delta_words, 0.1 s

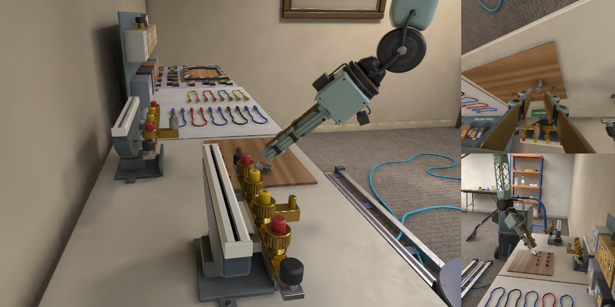R 111 303 754, -67 71 22, -31 0 -95, 35. Base. Camera 379, 0 39 92, 100 -1 0

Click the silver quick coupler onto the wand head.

R left 7 down 19 away 1 ccw 2 B500500500
